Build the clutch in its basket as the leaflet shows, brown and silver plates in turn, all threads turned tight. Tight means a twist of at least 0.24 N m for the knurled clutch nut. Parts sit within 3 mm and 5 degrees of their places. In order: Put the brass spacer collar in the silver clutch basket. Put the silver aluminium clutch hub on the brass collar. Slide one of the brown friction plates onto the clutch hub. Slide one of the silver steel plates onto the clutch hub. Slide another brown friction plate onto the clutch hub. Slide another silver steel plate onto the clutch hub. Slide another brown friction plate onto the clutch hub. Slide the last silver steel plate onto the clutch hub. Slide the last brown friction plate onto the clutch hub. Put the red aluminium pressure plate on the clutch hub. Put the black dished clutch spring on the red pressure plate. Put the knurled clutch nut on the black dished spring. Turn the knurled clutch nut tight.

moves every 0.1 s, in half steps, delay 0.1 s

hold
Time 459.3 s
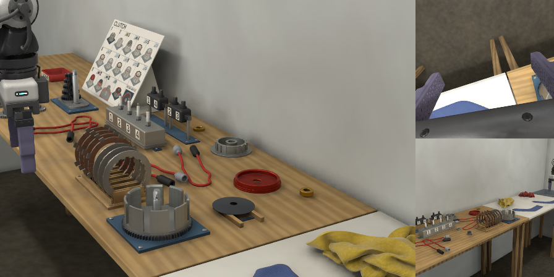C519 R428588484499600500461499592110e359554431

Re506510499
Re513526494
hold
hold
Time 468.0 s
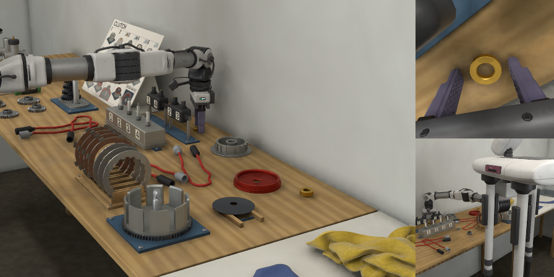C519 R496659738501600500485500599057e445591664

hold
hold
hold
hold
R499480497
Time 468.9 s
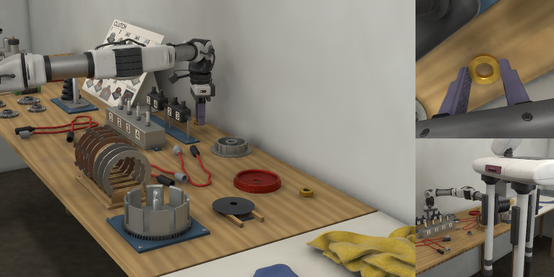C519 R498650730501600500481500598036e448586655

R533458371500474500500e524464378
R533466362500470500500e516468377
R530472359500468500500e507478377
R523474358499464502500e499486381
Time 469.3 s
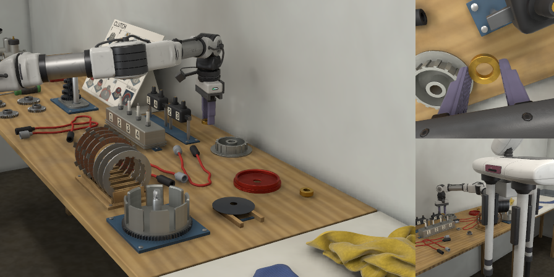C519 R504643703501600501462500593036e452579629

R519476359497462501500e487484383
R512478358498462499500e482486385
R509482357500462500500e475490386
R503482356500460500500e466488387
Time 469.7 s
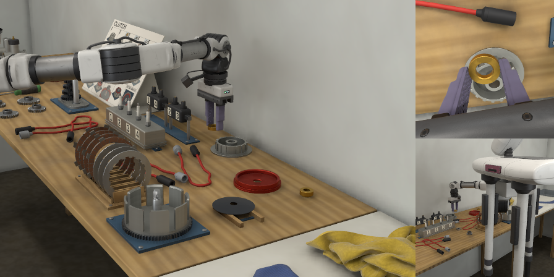C519 R507639675501600501439500579036e449577605

R496484356500460500500e461488394
R490484355498460499500e452490394
R485486356498460499500e446494398
R478486357498462499500e441496402
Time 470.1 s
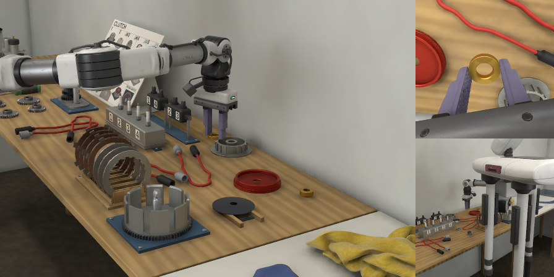C519 R506636645501600501419500559036e439575583

R471486359499464502500e436494409
R464488360499466502500e430496413
R461490363500468500500e422496416
R455492363498470499500
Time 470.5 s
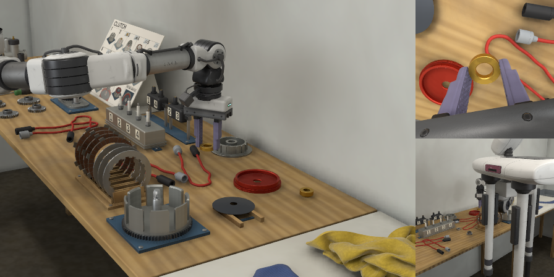C519 R499633617500600501407500538036e425574564

R449492365498474499500
R444492367499482502500e408498434
R439494369499490502500e407494443
R434498371e401498447
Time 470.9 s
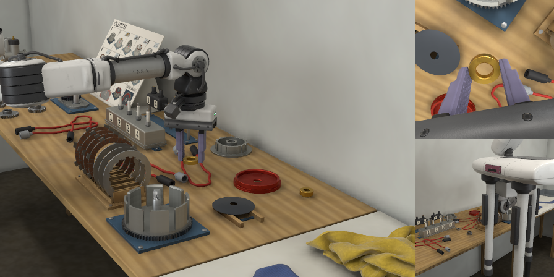C519 R490632593500600501403500525036e411575553

R433500380e402502454
R445504397
R460506423
R481506458
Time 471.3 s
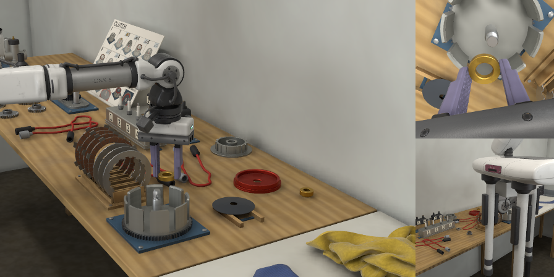C519 R476632569500600501403500524036e390575543

R493502484
hold
hold
R490514503498498499500
R484528502
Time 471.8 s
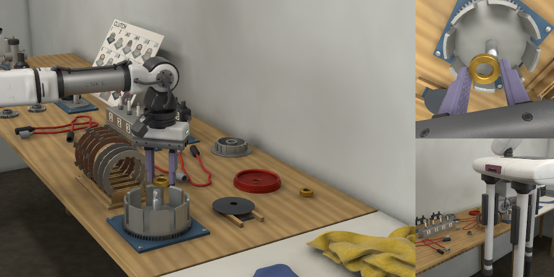C519 R476633567500600500403500524036e388576542

R484538502
R491538501e489512495
R496542500
R498544499
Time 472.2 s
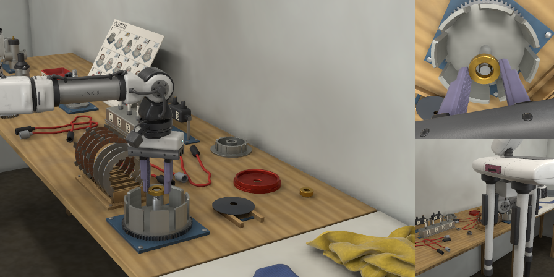C519 R473640567500600500403500524036e386579541

R499552502
R500556500
R501550498
R501532498500500500514
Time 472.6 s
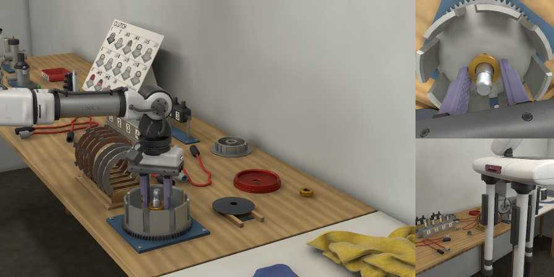C519 R473651567500600500403500523036e387585541

R499514497
R501506498
R500502500
hold
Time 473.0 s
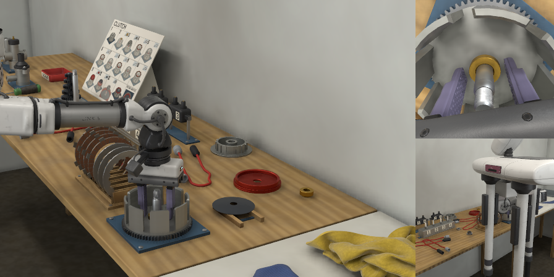C519 R473654567500600500403500524050e386587541

hold
hold
R500468500e497476501
R500436500e499460502
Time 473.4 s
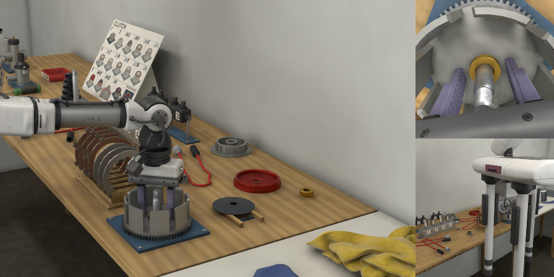C519 R473654567500600500403500524050e386585541

R501416503e497452503
R502418512500502500497
R512436539499506502500
R524448574500510500500
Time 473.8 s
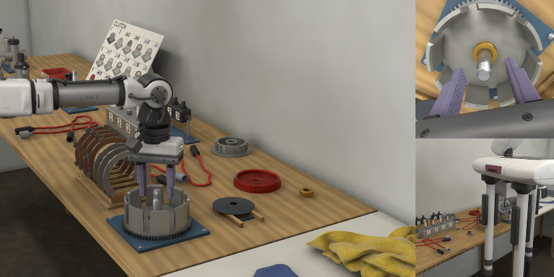C519 R473638569501600500403501525050e387577542

R533470609500516500500e566480525
R539486626500520500500e583480536
R544498637502522501500e594486545
R545506637502524501500e595494552
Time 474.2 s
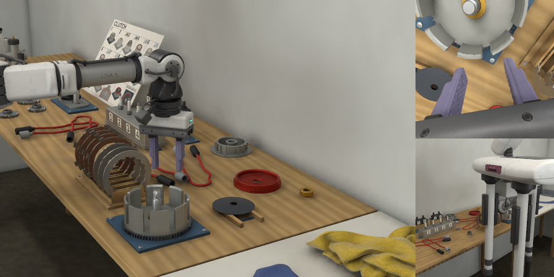C519 R479632587501600499406501534047e398574546

R546510636502526501500e595498558
R546514636500526500500e594500566
R549514634500526500500e596504578
R549516634501528498500e591506585
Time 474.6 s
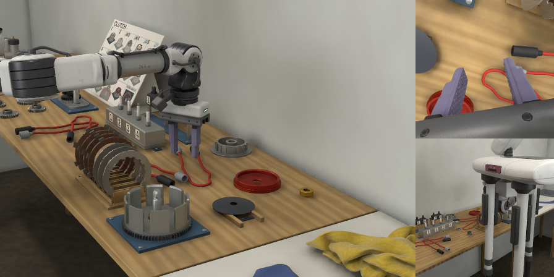C519 R489634618500600499414500552047e423573563

R550518633503528499500e586510591
R550518633503528499500e582510600
R552518631500528500500e575510608
R554518632500526500500e567512616
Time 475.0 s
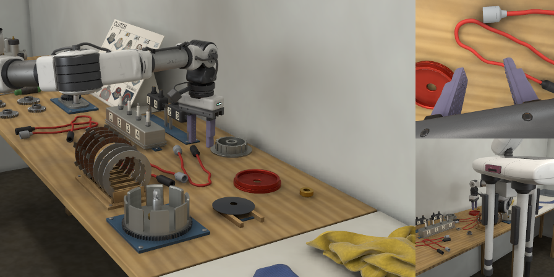C519 R499638645500600500426500567047e439575583

R556516633501526498500
R557516631501524498500
R559516630501522498500
R560516624500520500500e528520648
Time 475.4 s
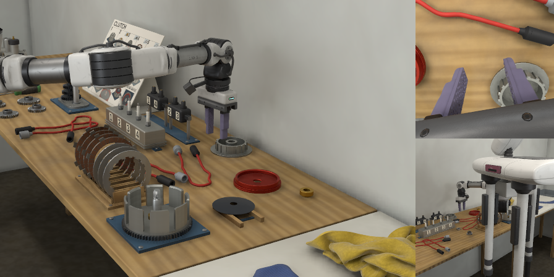C519 R511641672500600499439500579047e450579610

R551512603500516500500e515516633
R538508576501512498500e505512604
R521504539
R510502513
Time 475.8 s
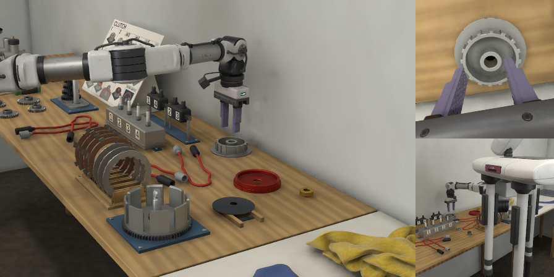C519 R519643692500600499448500585047e452582632

hold
hold
hold
hold
hold
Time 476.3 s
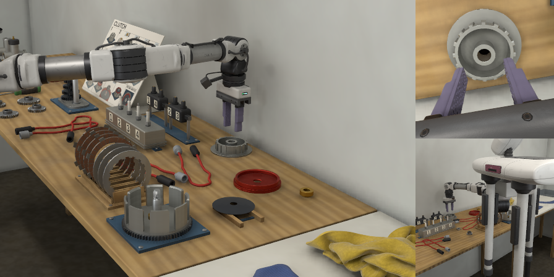C519 R520643692500600500448500585047e452582632

R501498498
hold
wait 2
R500522500
R498544499
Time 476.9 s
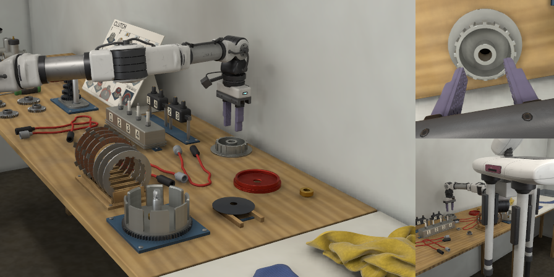C519 R520644692501600500448500585047e452582632

R497558497
R499554497
R498544499
R500532500502500501476
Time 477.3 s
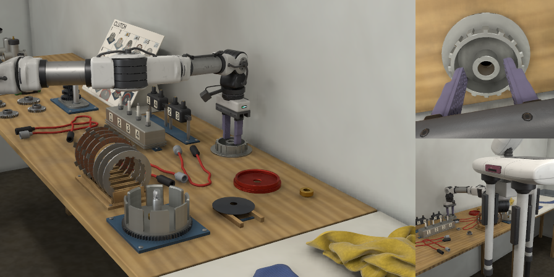C519 R520655691500600500448501585047e452588631

R499516502
hold
R499500502
hold
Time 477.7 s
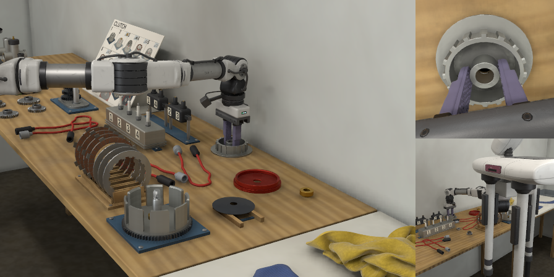C519 R520657691500600500448500585033e452590631

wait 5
R499500502
hold
hold
R498480499
R496460490500498500500e500468485
R486444460500488500500e499460445
R473442422498478499500e493460402
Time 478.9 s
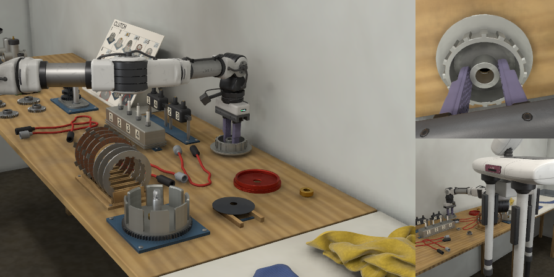C519 R519652690500600500447500585033e452585627

R462448392500468500500e483464368
R454458373500462500500e470468356
R451464366500456500500e461474359
R451468366500452500500e450478367
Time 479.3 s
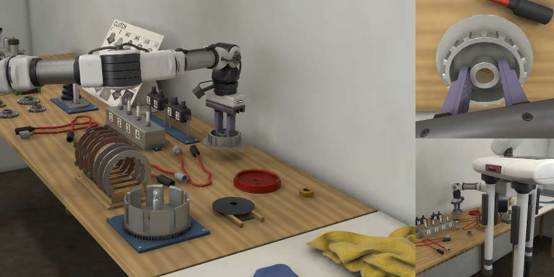C519 R511643669501600500429500570033e447579600

R451472366499450502500e442480377
R452474364499448502500e435482385
R450474363498446499500e428486391
R449476365498444499500e421492397
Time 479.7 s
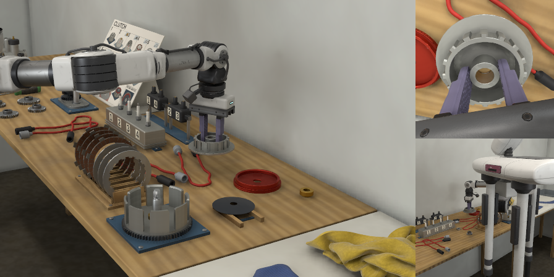C519 R502638642500600500409500542033e435575576

R449476365500442500500e417494406
R449478365499442502500e411498412
R449480365500444500500e409496422
R449480365498446499500e406498429
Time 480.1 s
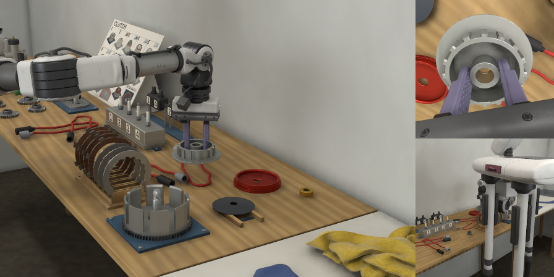C519 R491634615500600500400500503033e417574558

R449480365498450499500e403500437
R449482367499452502500e405502446
R449484367499454502500e407506453
R449486371500458500500e410506461
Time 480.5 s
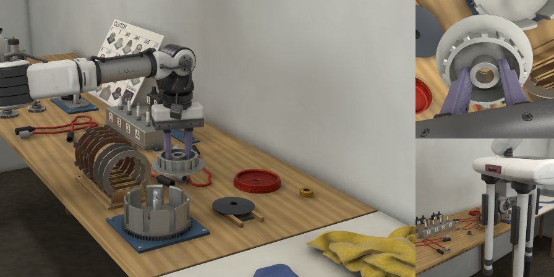C519 R481630588500600500405500468033e398575546

R456494391498466499500e425506472
R468502420498476499500e447506483
R483502456
R493500484500496500500
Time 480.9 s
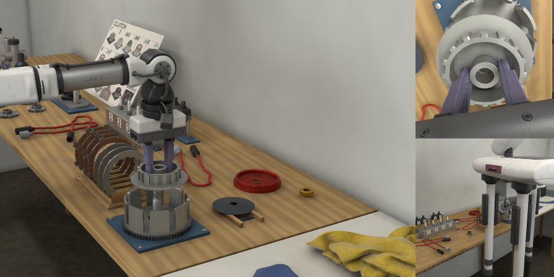C519 R473630568500600500414500449033e386577542

hold
hold
hold
R502514501
R501528498
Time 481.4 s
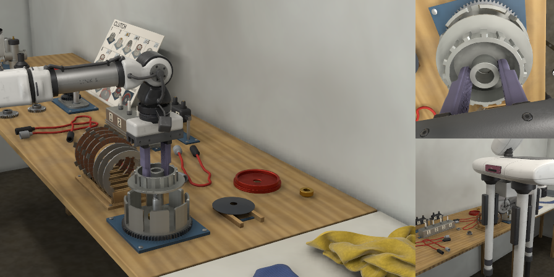C519 R473630567500600500414500448033e386577541

R501536498
R500534500
R500534500e503514499
R500538500e503514499
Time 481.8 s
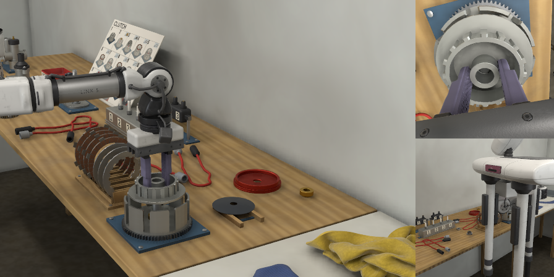C519 R473637567500600500414500448033e386581541

R500542500500498500500e503518499
R500546500e500522500
R501538498e498516499
R501526498498500499512
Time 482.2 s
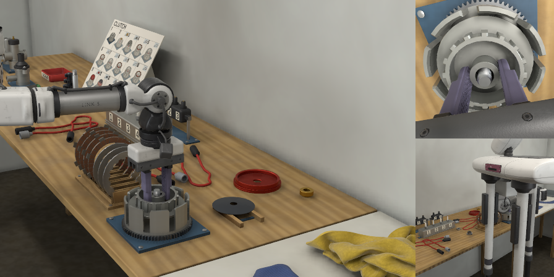C519 R473646567500600500415500448034e386585541

R502510496
R502506496500502500500
hold
R498500499
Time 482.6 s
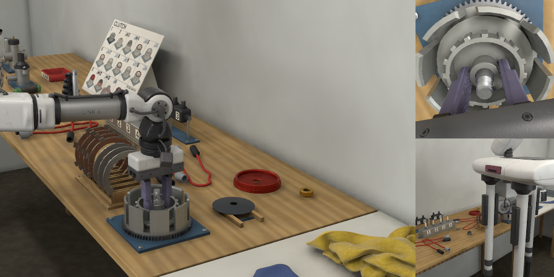C519 R473649566500600500414500448046e386586541

hold
hold
hold
R500466500
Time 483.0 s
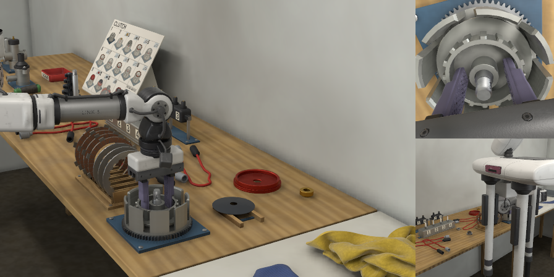C519 R473649566500600500414500448046e386586541

R500430500
R500390500e500444504
R500374500e503434508
R500382500e503438510
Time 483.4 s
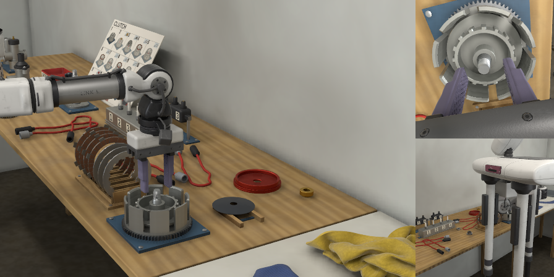C519 R473629566500600500414500448046e386576541

R499412502e501454509
R499452502e502478505
R500480500e501488503
Re502500501
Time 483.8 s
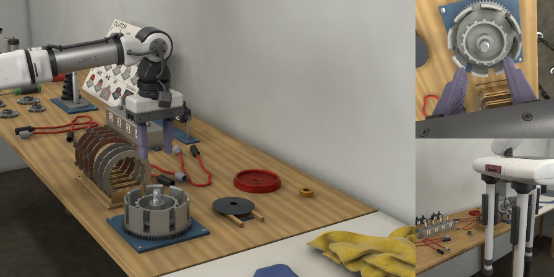C519 R473617567500600500414500448046e386570543

hold
hold
B500499500
B499496500
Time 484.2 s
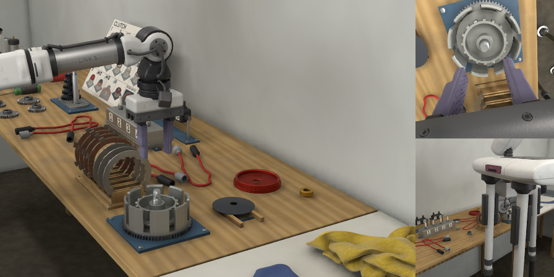C519 R473617567500600500414500448046e386570543

B497491500
B495486500
B493481500
B492476500
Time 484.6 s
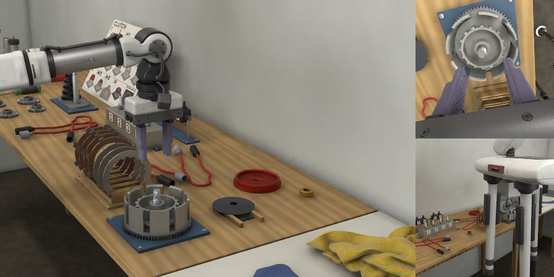C519 R472617561500600500414500448046e386570537

B491472500
B490469500
B489465499
B487462499
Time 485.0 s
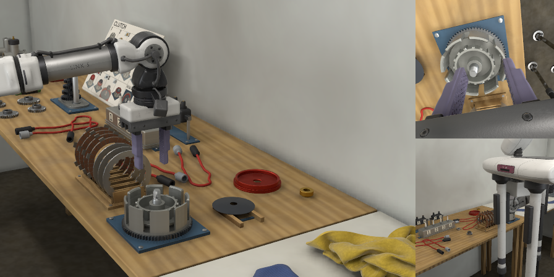C519 R471617549500600500414500448046e385570525

B486459500
B486457500
B486455500
B485454500
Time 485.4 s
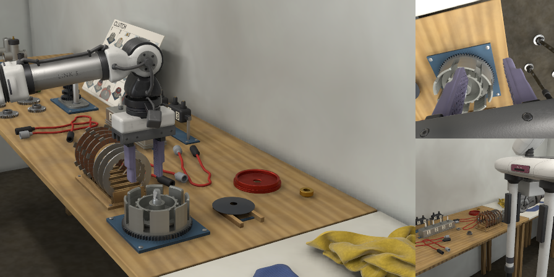C519 R469617530500600500414500448046e383570506

B484453500
B484453499
B485454499
B485454500
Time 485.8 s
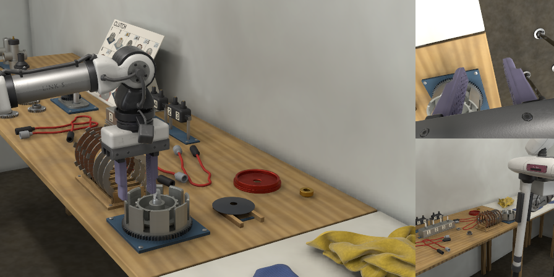C519 R468617510500600500414500449046e381570486

B485455500
B486457500
B487460500
B488463500
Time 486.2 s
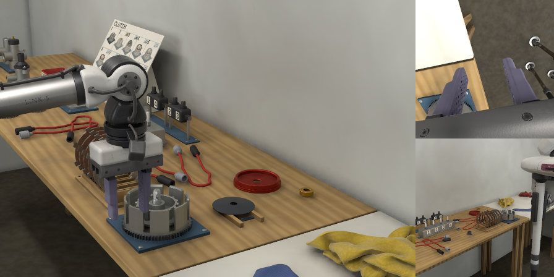C519 R466617492500600500414500449046e379570468

B489466500
B490470499
B491474500
B492478500
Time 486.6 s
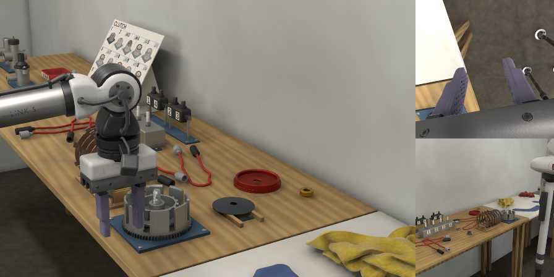C519 R465617478500600500414500449046e378570455

B494482500
B496487500
B498492500
hold
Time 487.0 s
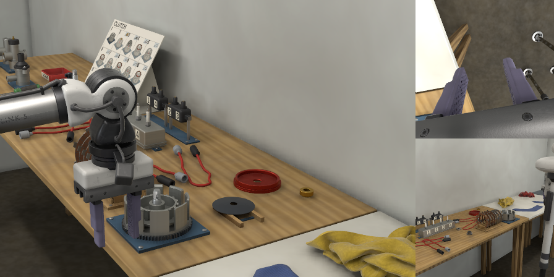C519 R464617472500600500414500449046e378570449

hold
R498500506500498500490
R491500529499490497500
R483500558497480497500
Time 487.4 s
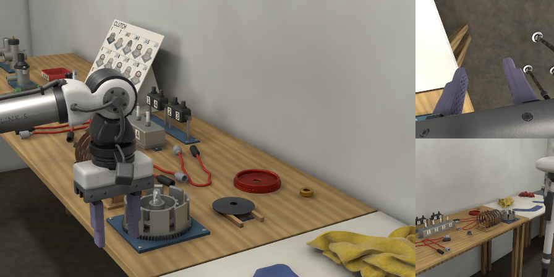C519 R464617474500600500416500446042e377570448

R473496595494468493500e497492501
R465494618490458492500e503486503
R459494628489448491500e514482508
R458494630489444491500e527482513
